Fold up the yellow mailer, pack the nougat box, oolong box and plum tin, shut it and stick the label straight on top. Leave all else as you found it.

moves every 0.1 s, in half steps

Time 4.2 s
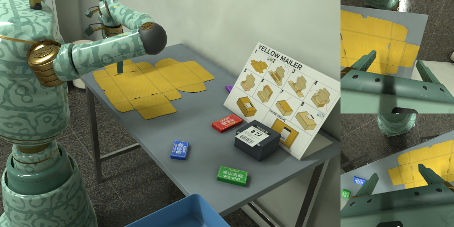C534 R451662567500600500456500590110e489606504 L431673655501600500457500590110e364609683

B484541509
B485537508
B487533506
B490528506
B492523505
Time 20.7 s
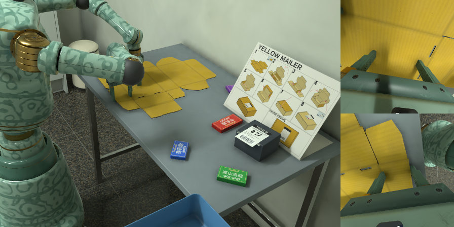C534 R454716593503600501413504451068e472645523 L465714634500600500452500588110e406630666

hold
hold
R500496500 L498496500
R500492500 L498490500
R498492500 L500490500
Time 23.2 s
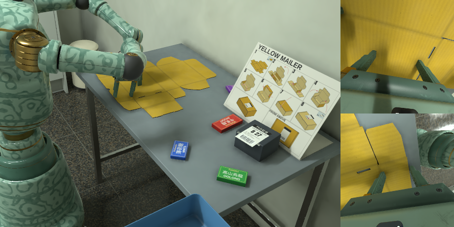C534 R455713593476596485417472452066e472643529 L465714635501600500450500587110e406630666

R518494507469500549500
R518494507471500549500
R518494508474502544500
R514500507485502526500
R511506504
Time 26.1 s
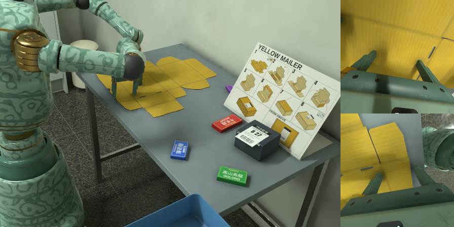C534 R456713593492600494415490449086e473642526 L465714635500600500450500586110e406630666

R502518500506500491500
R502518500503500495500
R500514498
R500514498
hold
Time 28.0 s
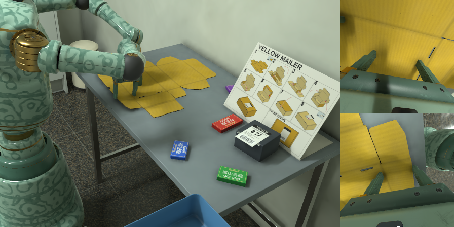C534 R457714594487599491415484449079e472643528 L465714635501600500450500587110e406630666

R511494504473500545506
R513494505473502545506
R515496505474502542506
R515498505476502540506
R515500505480502533506
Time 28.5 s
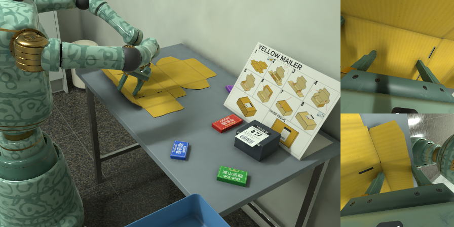C534 R459709595451582470430442458075e468643544 L465714635501600500450500586110e406630666

R511506504489500517506
R508510500496500503506
R506512501500500498506
R507510503500502498506
hold
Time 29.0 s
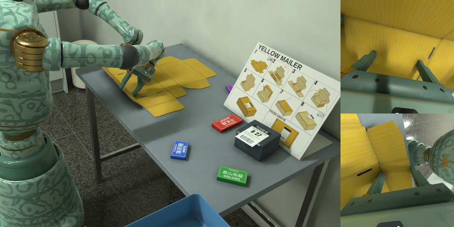C534 R459708595445576466435435461069e466644549 L465714635501600500450500586110e406630666

R509510502500502498506
hold
R507508505502500500496
R505504503502500500496
R503502504502500500496
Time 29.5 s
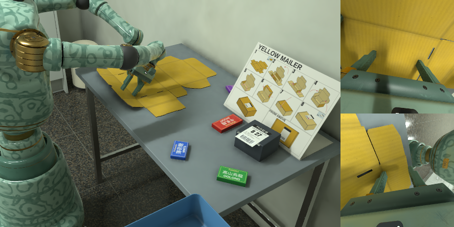C534 R460709595445576465435435461058e466645549 L465714635500600500450500586110e406630666

hold
R500500502500500500496
hold
R500500500500500500496
hold
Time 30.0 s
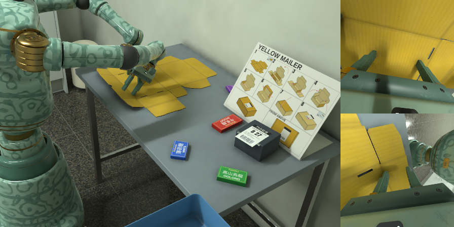C534 R460710595445576466434435461047e466644550 L465714635500600500450500587110e406630666

R502502500500500500496
hold
R500500500500500500496
R500500500
R502500500500500502496
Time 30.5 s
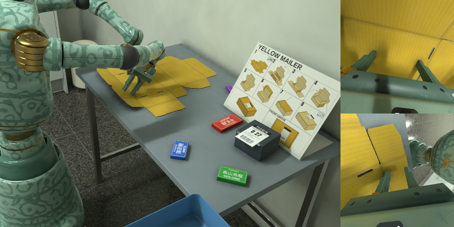C534 R460710595446576466434436461039e466644549 L465714635500600500450500587110e406630666

hold
R500502502500500500496
hold
R500500500500500500496
hold
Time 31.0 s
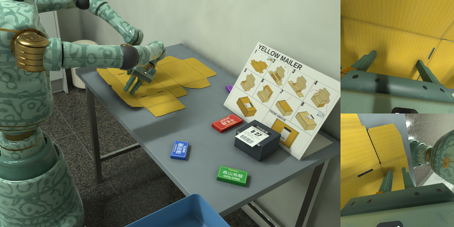C534 R460710595445576466435435461027e465645550 L465714635500600500450500587110e406630666

R502500500500500500496
hold
R500502500500500500496
hold
R500500500500500500496
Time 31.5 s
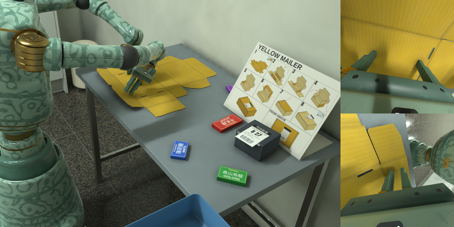C534 R460710595445576466434435461019e466645549 L465714635500600500450500587110e406630666

hold
R502500500500500500496
hold
R502500500500500500497
hold
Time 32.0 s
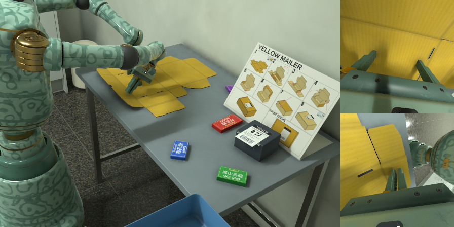C534 R460710595445576466434436461006e466645549 L465714635500600500450500587110e406630666

R498500498505502495540
R489494494516502478540
R480488492524500466540
R480484492528500466535
R481488496528500466500
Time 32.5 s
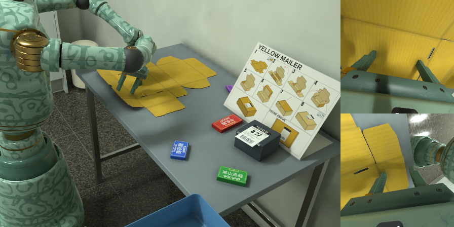C534 R457708594459588476425453454062e471641535 L465714635500600500450500587110e406630666

R476496503533502454500
R470498512538502449500
R478498511528502468500
hold
hold
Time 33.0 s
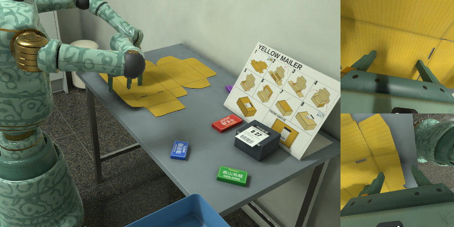C534 R452707595492600502414494449074e473639524 L465714635500600500450500587110e406630666

hold
L498504500
R498502502503500493500 L500494502
R490508512521500463500 L506492511502498502500
R478512523543502432500 L512494518502494502500
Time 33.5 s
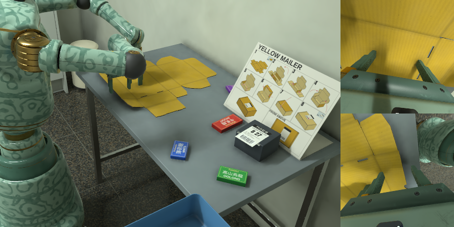C534 R452708596502600507414506449074e473639524 L466713636499600501450499586110e407630666

R473506528551504422500e489540525 L509508514
R482498530550506424500 L503520505
R500494531541504440500 L500518502
R518490529529502461500
R526480517515502483500
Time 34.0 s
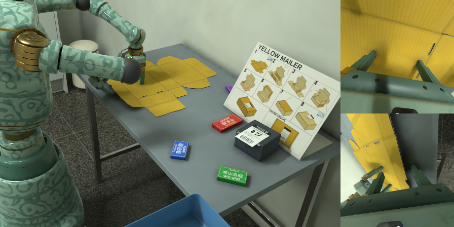C534 R449707604555572541435569466074e470650532 L467714637500600500448500586110e407631666

R522468510510502498500
R522458508514500507500
R529452510521500512500e515464456
R540456514526500517500
R549462520529498521500
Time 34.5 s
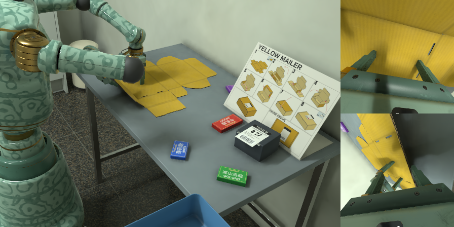C534 R455698606552569550432569476074e473643523 L467714637500600500448500585110e407631666

R556472525527498521500
R563482530523496522500
R564498532518496519500
R564514532514496518500
R558530531509496514500e499504496
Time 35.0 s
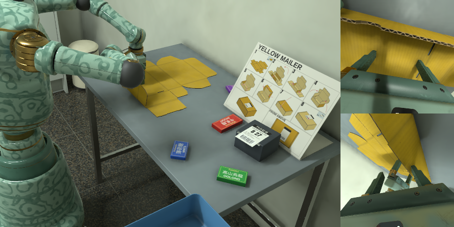C534 R471695614536566566419557487074e473641511 L467714637500600500448500585110e407631666

R550540526506496511500e499506506
R532532516504498507500e499508506
R513514503501498504500
R497492486500496508500
R485476466499490516500
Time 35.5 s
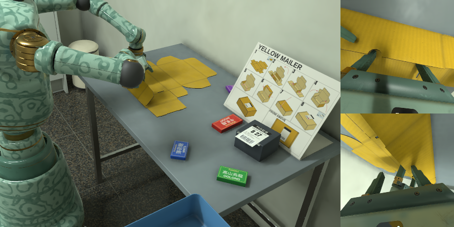C534 R476699616528567569415550486074e473640510 L467714637500600500448500585110e407631666

R474472446497484523500
R470478437494482530500 L496514501
R477478439492502549500 L496498501
R487474446491526565500 L492482502
R489470449489538574500 L467478499505500497500
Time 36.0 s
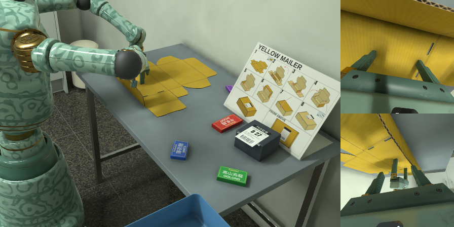C534 R471692601501575566402515485074e472624497 L467713638499600500448499585110e406630666

R487468450487542576500 L433482493506500489500
R486470452487542576500 L415496495505500487500
R484476454487542576500 L418506497503500487500e462468543
R481484459490540578500 L444520495
R476490464490540578500 L472530494
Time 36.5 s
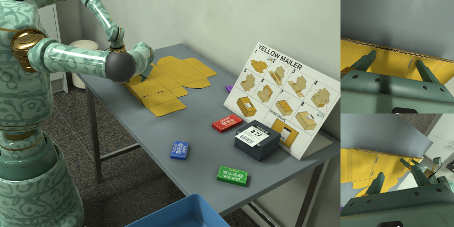C534 R467685589474573563417450524074e468623486 L449713637510599505448501585110e398622677

R475494466489542576500 L491524498
R477500470489540574500 L498516498
R483534475491530557500e489544478
R490568482493520536500e491562488
R496558489496510519500e495546495
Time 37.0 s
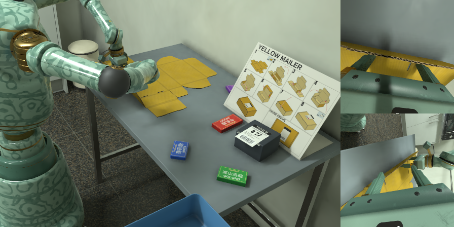C534 R462691582458559569466419548074e465633479 L448714637509599505448500585110e398623677

R499524494
hold
R500500502
R503500504500500500507
R527500513
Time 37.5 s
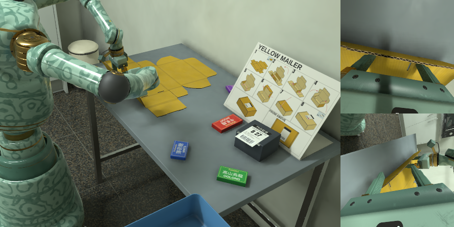C534 R462695581457558569469419549074e464635479 L448714637509599505448500585110e398623677

R554500525502496498500e512526530
R565502539506490489500e516540546
R560508545510484481500e515544552
R538510547518474468500e515536550
R512514549523464454500
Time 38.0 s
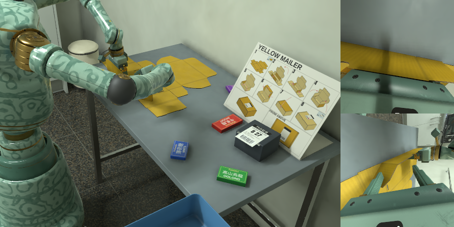C534 R475696591456558568453420538081e468643491 L448714637509599505448500585110e398623677

R487512546524460448500
R470510541522460448500
R452504535515464454500
R437498532504472462500
R432500526485482468500
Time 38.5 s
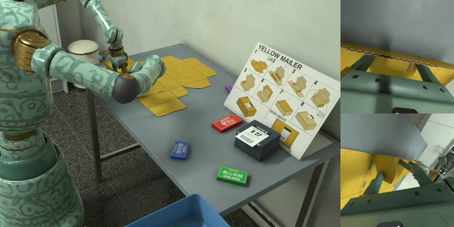C534 R466698601460567563416445505081e470646498 L448714637509599505448500585110e398623677

R433508520465492470500
R444524516451500469500e523426591
R462536512446502468500e515426613
R483528506463500477500
R498512502
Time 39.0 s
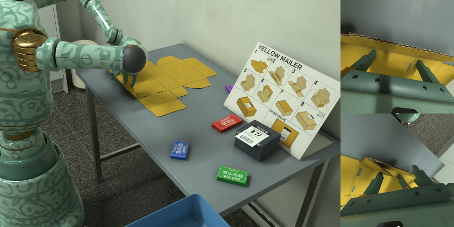C534 R454703605480593532405474516081e474630518 L448714637509599505448500585110e398623676

R518506508498500498500
R539508520
R551504530
R556502531
R540486516
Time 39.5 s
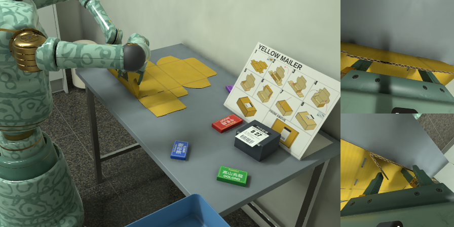C534 R461702609478592532405472515082e474631522 L448714637510599506448500585110e398623676

R518464496
R503436485
R495426485
R496452491
R499482496
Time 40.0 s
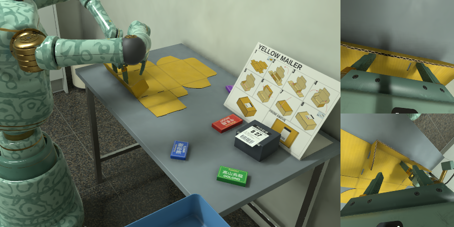C534 R463688607481593531405475517081e474623519 L448714637509599505448500585110e398623676

hold
hold
hold
hold
hold
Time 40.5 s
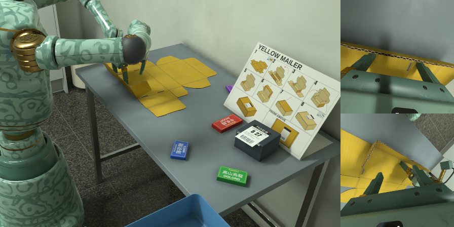C534 R463688607481593531405475517081e474623519 L448714637509599505448500585110e398623676

R500500502500500500530 L516482517498500498470
R503502504498504500500 L537454539
R515506513487524499500 L555446566497500495500
R525512523477546497500 L556462580497500495500
R531514532472558494500 L556474592497500495500
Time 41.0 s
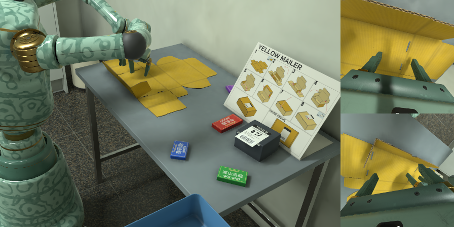C534 R467689610486596526409478535110e474620525 L458705649511599503448503585080e395621680

R535516531470560494500e481464584 L556476592497500495500
R534516528470560494500e475472587 L556476591496502493500
R532518526473558496500e471484588 L556478591496500493500
R533536530476548495500 L550490594497500495500
R535558531481538496500 L543504587
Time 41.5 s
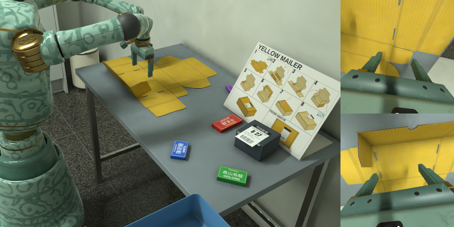C534 R476695618499600503439497579110e467615548 L473700673516599499449509585080e394626681

R525584523489522498500 L526508556
R513598512
R502580502
R500552498
R498532498
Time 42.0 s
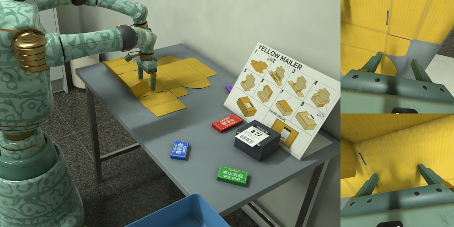C534 R480715621500600499447501585110e464630557 L476701680517599499449510585080e396630679

R498522498
R498516498
hold
hold
hold
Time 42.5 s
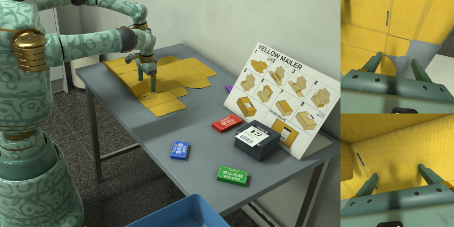C534 R479716621501600499447501585110e464631557 L476701680517599499449510585080e396630679

L502542500
L506576499500498498500
L506572499
L505540497
L509516486
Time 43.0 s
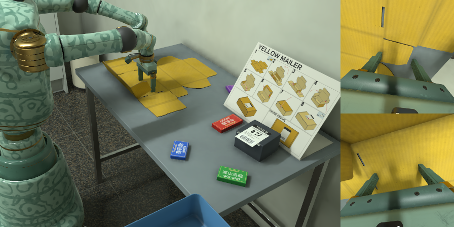C534 R479716621501600499447501585110e464631557 L477713680518598499448510585080e398638676

L514506479
L514502479
L508496488
L506484491e502484502
L508472488
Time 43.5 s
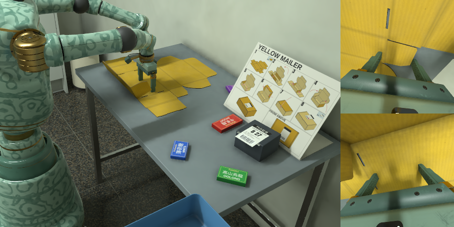C534 R480716621501600499447501585110e464631557 L478712678517599500448509585081e400637674

L509466486
L509466484
L510468481
L509474486
L494488509489502494500
